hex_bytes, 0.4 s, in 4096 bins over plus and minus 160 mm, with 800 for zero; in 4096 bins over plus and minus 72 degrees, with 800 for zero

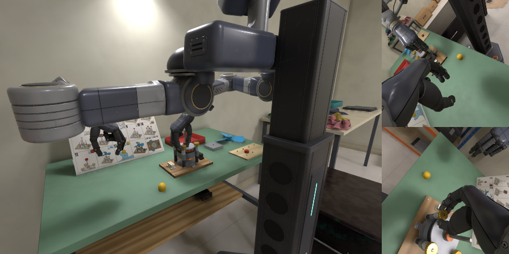R -38 272 716, 6 99 10, -85 11 -51, 17, tips 14 29 124, 24 60 125, 6 61 125, -10 41 57, -22 41 52. L -286 235 575, 0 100 0, -96 0 -28, 40, tips 15 -19 124, 24 -74 125, 7 -74 125, -10 -40 66, -22 -39 59. Base. Camera 388, 0 26 97, 100 2 0

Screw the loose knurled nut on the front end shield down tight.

7F67FF80282284AA77FB380080080080A80C8018008008007FD8107F57FA80B7F4800800800800800800958800800800800800800800800800800800800800800800800800800
